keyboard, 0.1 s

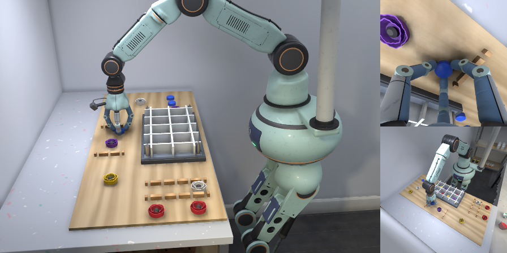R -265 659 1287, 0 100 0, -12 0 99, 33, tips 0 -24 147, 21 12 147, -22 13 147. Base. Camera 685, 0 45 89, 100 0 0

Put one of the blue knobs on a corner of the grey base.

> x18 thumb 0 4 -2 index -5 -3 -3 middle 5 -3 -3
